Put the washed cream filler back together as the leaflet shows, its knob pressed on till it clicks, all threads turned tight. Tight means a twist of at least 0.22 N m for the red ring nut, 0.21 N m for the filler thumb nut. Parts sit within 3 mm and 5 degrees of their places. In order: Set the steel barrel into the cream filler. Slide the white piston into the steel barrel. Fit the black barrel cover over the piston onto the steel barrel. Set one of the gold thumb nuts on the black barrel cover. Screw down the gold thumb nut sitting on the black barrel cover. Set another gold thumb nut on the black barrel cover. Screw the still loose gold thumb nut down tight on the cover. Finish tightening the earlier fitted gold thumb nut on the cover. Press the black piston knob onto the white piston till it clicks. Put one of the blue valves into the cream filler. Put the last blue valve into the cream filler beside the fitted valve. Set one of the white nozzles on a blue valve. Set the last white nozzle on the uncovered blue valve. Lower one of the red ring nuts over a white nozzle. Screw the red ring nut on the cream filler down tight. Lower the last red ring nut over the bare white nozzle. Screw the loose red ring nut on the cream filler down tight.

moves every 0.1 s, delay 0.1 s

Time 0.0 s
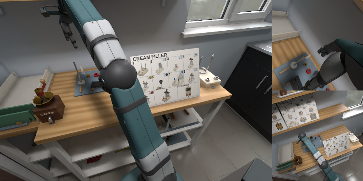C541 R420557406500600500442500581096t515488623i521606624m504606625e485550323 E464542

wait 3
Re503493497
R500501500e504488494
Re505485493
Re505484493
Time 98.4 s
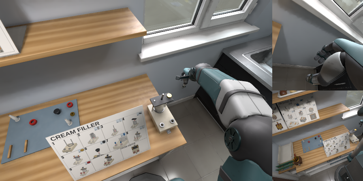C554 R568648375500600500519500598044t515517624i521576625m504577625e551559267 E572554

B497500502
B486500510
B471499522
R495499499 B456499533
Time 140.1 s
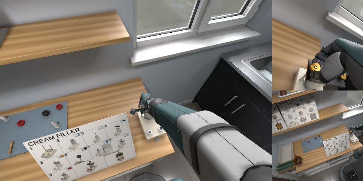C554 R505653336482598501502500600019t511529624i522563625m504564625e530541245 E572554

R503500501t500499500i500501500m500501500
R502500501t500497500i500503500m500503500
R501500500500497498500t500495500i500505500m500505500
R498500499502481486500t502496500i499506500
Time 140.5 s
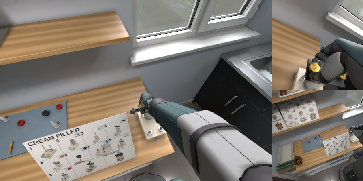C554 R505653337483598501502500600025t511526624i522565625m504566625e530541245 E572554

R495500498505464474500t503497500
R494500498509455469500t503499500i499502500
R495501496512458471500t502500500m500501500
R497500497509473481500
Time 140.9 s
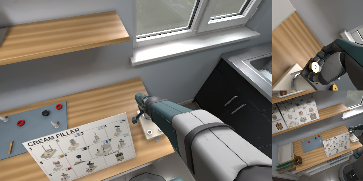C554 R505653336516598510454499589032t514523624i521570626m504570625e529541245 E572554

R498500498504489493500
hold
R500501500500500500500t501500500
hold
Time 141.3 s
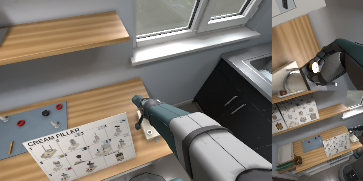C554 R504653336525595519439500580032t515523624i521570625m504570625e528541244 E572554

Rt501505500i500495500m500495500
Rt500510500
R500500499i500495500m500495500
Rt500498500i500494500m500495500
Ri500499500m500495500
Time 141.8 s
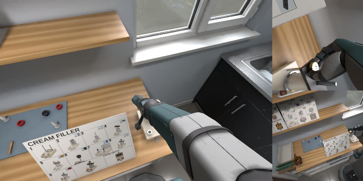C554 R504653336524595519439500580023t515528625i521566626m504565625e528541244 E572554

Rt501511497i500492498m500498499
Rt502524493i499487495m501495497
Rt503531489i499482493m501493496
Rt503528490m501492496
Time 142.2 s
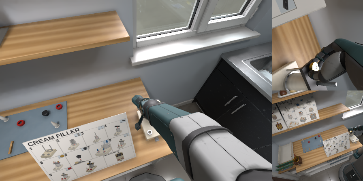C554 R504653336524595519439500580020t515529624i521564625m504564625e528541244 E572554

Rm500491497
Rt503526491
Ri499484494m500492497
R501499501499502501500t503524492
R502499502495512508500t503523492i499485495m501493497
R503499503491523515500i499486495
R505499504491529519500t504522493
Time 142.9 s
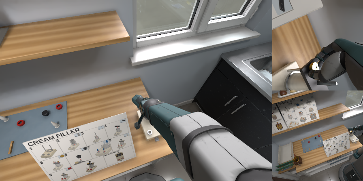C554 R504653336521597514445500583020t514529624i521564625m504563625e528541244 E572554

R506499503492532521500m500493497
R507499502495533522500t508522493i499487496
R507500501497530521500
R506500500499519514500
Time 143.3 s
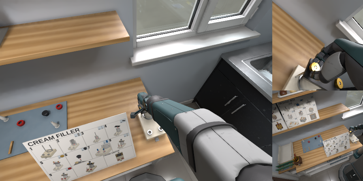C554 R505653336491600499491500600019t511529624i521563625m504564624e530541245 E572554

hold
R504500500500502501500t509522493
hold
hold
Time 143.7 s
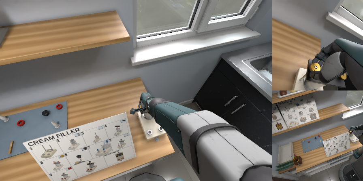C554 R505653336482598500502500600019t511529624i521563625m504564624e530541245 E572554

Rt508517496i499490497m500495499
Rt503506499i500497499m500498500
Rt500499500i500501500m500501500
R503498500t500497500i500503500m500503500
R503488500t500495500i499505500m500505500
R503477500t502494500i499506500m500506500
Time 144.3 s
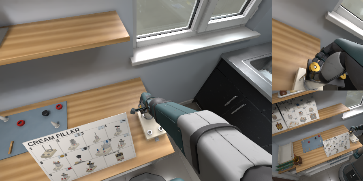C554 R505653336482598500502500600024t511527624i522566626m504565625e530541245 E572554

R505466501500499499500t503496500
R510462503500499498500t503498500
R516472506500498496500t502500500
R522487507500498495500
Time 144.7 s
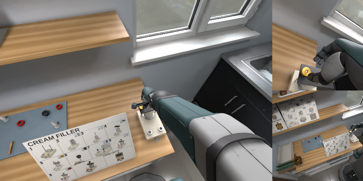C554 R507640337484599501502500600034t514522624i521571626m504571625e532537238 E572554

R526502509500497494500
R528511510500497493500
R529516510500497493500t501500500
R528519509500497494500
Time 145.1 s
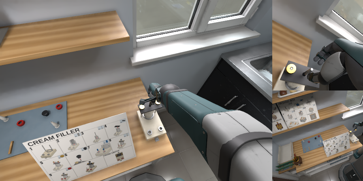C554 R517639341492600500498500600034t514522624i521571626m504571625e535538239 E572554

R523523506500498495500
R515524504500498497500
R508522502500499498500
R503518501
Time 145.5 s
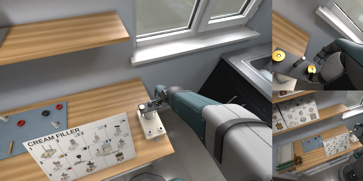C554 R526648343499600500495500600034t515522624i521571626m504571625e536541246 E572554

R501510500
hold
hold
hold
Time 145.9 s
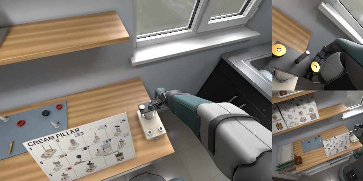C554 R527653344500600500495500600034t515522624i521571626m504571625e536543249 E572554

hold
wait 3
R499500500503488492500
R497500499505476483500
R495500498506471479500
